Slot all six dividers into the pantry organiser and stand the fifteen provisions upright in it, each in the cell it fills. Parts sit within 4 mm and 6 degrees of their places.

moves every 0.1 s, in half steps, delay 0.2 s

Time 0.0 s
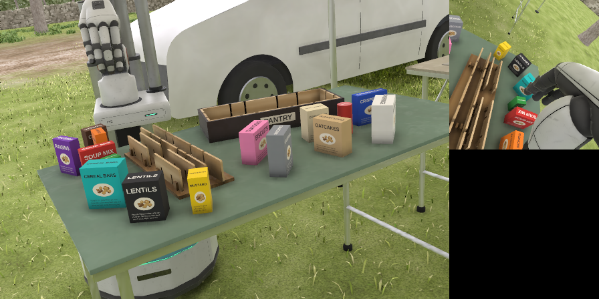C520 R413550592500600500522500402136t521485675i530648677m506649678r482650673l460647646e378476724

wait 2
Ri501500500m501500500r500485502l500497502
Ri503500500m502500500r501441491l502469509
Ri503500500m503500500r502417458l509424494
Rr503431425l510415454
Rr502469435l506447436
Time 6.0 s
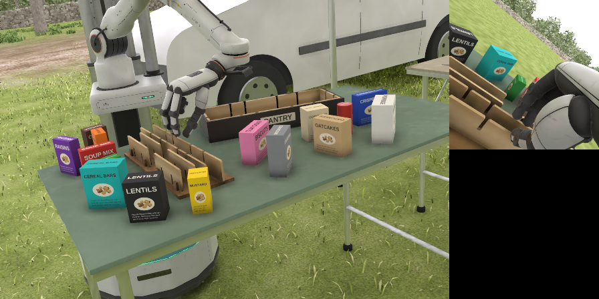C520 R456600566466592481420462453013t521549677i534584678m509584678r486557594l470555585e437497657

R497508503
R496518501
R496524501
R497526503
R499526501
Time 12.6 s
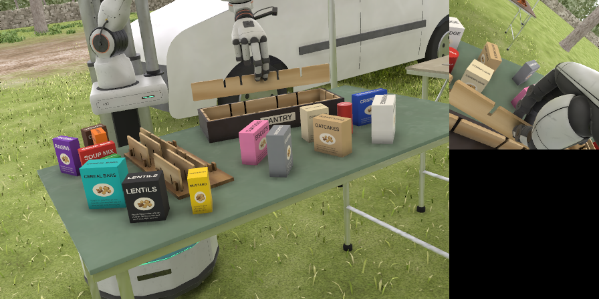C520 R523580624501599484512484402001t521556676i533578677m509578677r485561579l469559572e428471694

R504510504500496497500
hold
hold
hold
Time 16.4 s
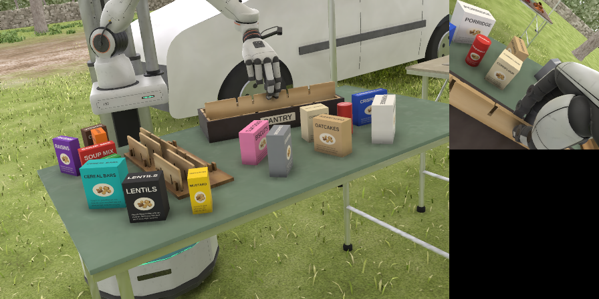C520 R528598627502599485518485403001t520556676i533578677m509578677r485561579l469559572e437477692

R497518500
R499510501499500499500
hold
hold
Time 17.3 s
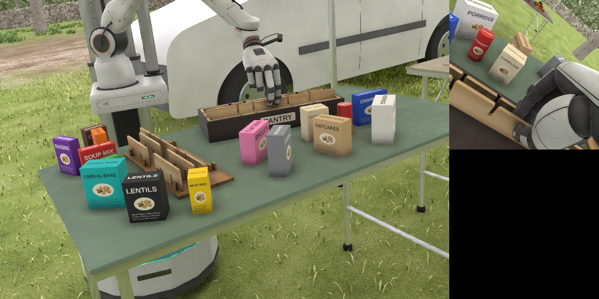C520 R528603627502599485518484403001t520556676i533578677m509578677r485561579l469559572e439479691

R497512506486500497500
R497512506483500497500
R496514504483500497500
R497514503486500497500
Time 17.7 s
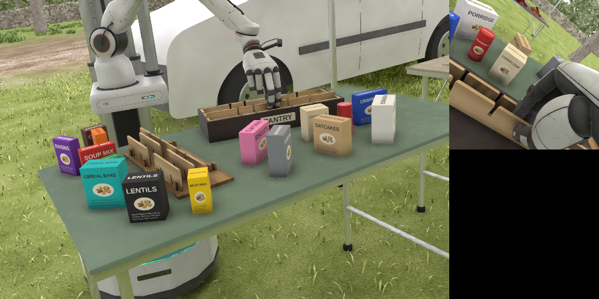C520 R528606628504597477518477404001t520556676i533578677m509578677r485561579l469559572e442481693

R497510503490500498500t501516494i498491496m500491495
R499506501t501512496i499493497m500493496
Rt500504499i500498499m500498499
R499498501499500499500t500499500i500501500m499500500
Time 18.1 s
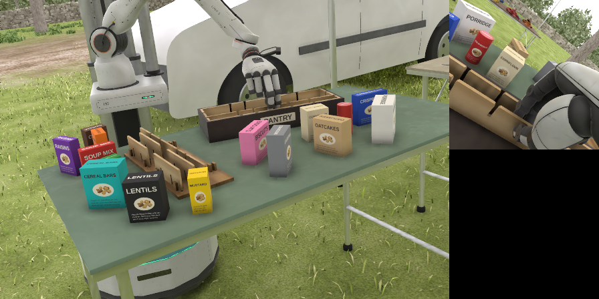C520 R528609628505595468518468407001t521556676i533578677m509579677r485561579l469559572e444483694

Rt500499500m499501500
Rt500498500i499502500m500502500
Rt500498500i500502500m500502500
R497498500t500498500i500502500m500502500
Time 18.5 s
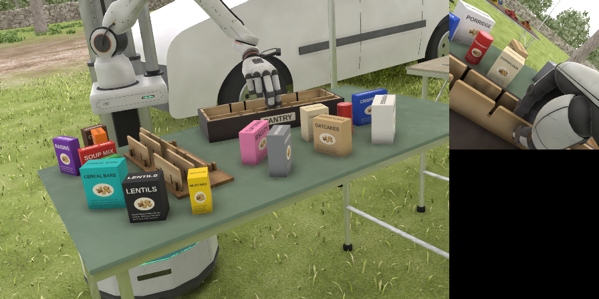C520 R528609628505595468517467407005t520554676i534580678m508581678r485561579l469559572e444483694

Rt500498500i500502500r500499501l500499501
Rt501498500m500501500r500499505l501497504
Rt501498500i500502500m500501500r500498505l502496506
Rr500498509l501498507
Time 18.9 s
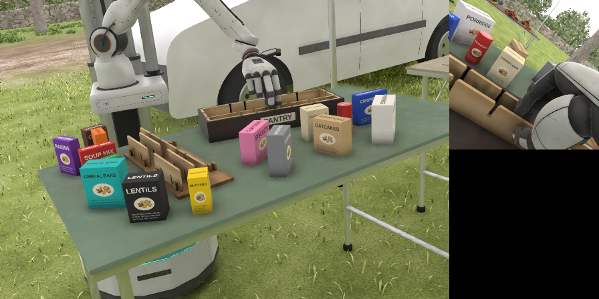C520 R528609628505595468517467407010t520551676i533582677m509583678r486560580l468559573e444483694

Rt500498500m500501500
Rt500499501r500500505l500500503
R499496501r500500503l501500502
R499482501r500500503l501500502
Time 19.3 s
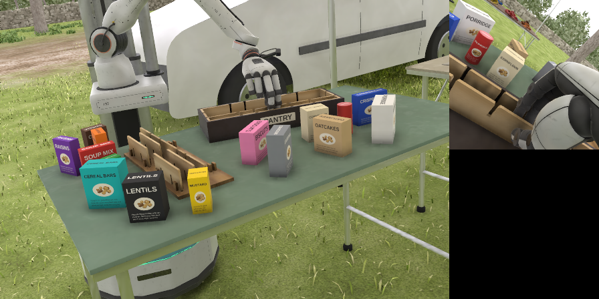C520 R528609628505595468517467407013t521549676i534584678m509584678r486557589l469556581e444483694

R499464499r500500503l501500503
R502440490501496501500r500500502
R506428478503492503500
R520438451503484503500
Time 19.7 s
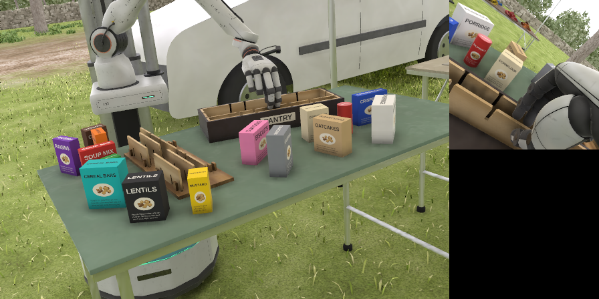C520 R528604627505595468518467407014t521549677i534584678m509584678r486558593l470556584e441480694

R527460424504476504500
R531476405506470506500
R530482395506468506500
R524488395506468503500
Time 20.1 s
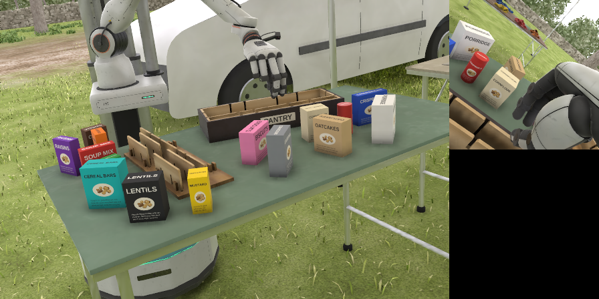C520 R533593615506596472532471410014t521549677i534584678m509584678r486558594l470556584e436478687

R517490399504468502500
R509490408503472500500
R503490422503476500500
R500492439500480500500
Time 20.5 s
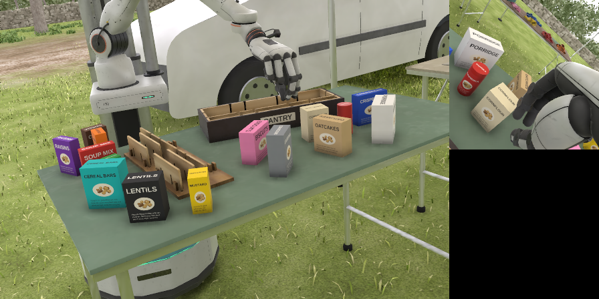C520 R538591593508597478554477419014t521549677i534584678m509584678r486558594l470556584e435482675

R498492452500484500500
R497494462501488499500
R495494469501490499500
R494494473500492500500
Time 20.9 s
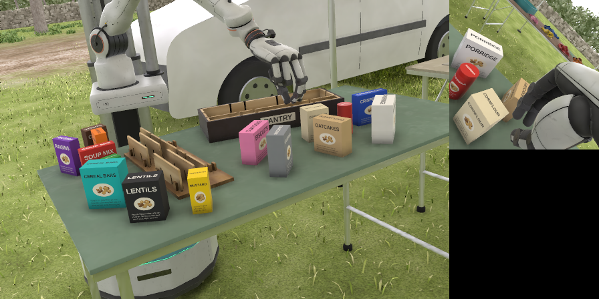C520 R539590580509598481566480427014t521549677i534584678m509584678r486558594l470556584e434485668

R495492474499492499500
R494496476501492499500
R492496477501492499500
R492496480500492500500
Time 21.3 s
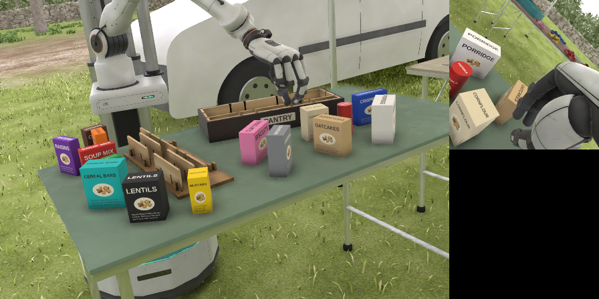C520 R538589574510598482570480432014t521549677i534584678m509584678r486558594l470556584e433487664

R491494481500492500500
R489496480500492500500
R489496477500492500500
R488496476500492500500
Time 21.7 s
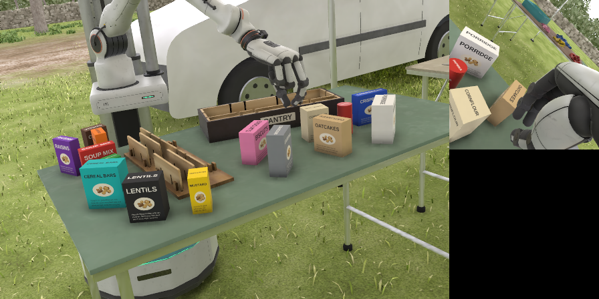C520 R537589570511598483575481436014t521549677i534584678m509584678r486558594l470556584e432489661

R487496474501490499500
R484494471503488500500
R480494467503486500500
R473494463501482501500
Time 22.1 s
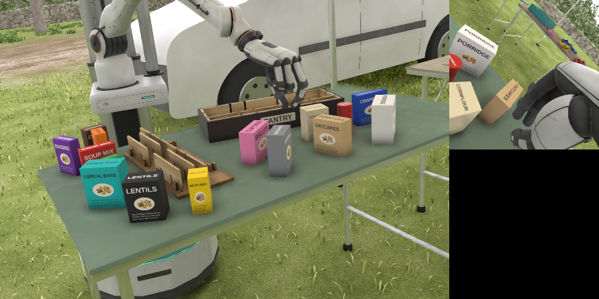C520 R534589564512598485579482442014t521549677i534584678m509584678r486558594l470556584e431491657

R464494459501480501500
R453494454503476500500
R442492450503472497500
R426494451503468497500
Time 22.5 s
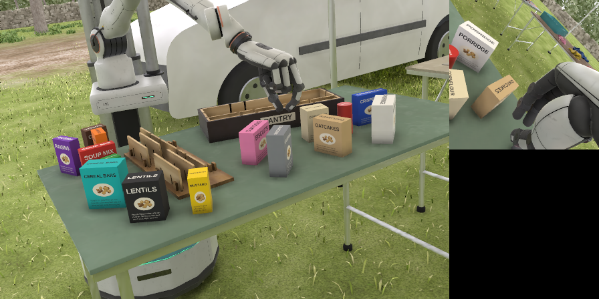C520 R528588555512599488587484453014t521549677i534584678m509584678r486558594l470556584e427496649

R413496455504466499500
R402502464504464499500
R393508475504464499500
R387514486504464499500
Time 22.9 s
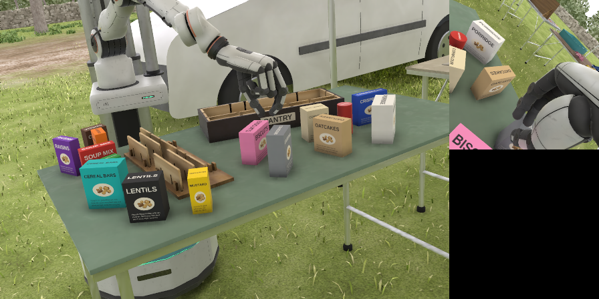C520 R512587545515599493596483476014t521549677i534584678m509584678r486558594l470556584e419504638

R385516498504464499500
R385518510504464499500
R383518520506464500500
R386516528507466499500
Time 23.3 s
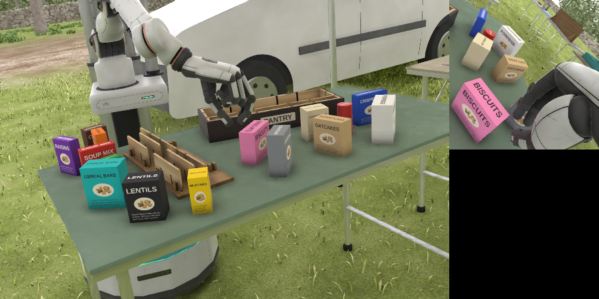C520 R489590543519598499598481503014t521549677i534584678m509584678r486558594l470556584e409508631

R390514535506466497500
R390516544504466499500
R395518550504468499500
R407522550506470500500
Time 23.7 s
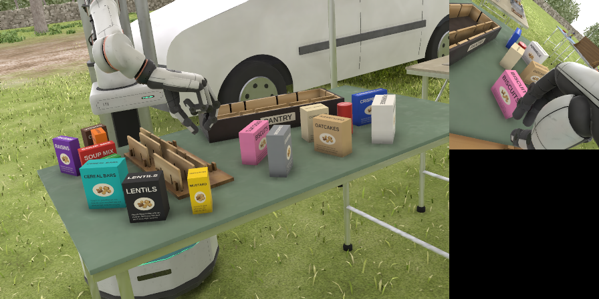C520 R465593549522597505594478528014t521549677i534584678m509584678r486558594l470556584e399508629

R421526545506474500500
R447526531506482500500
R470524520504488502500
R486516511504494504500
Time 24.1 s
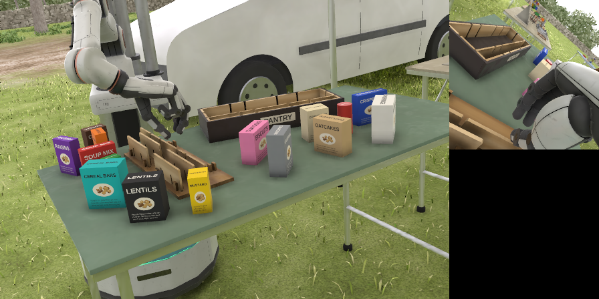C520 R447598558524597509585474545014t521549677i534584678m509584678r486558594l470556584e393507628

hold
hold
hold
hold
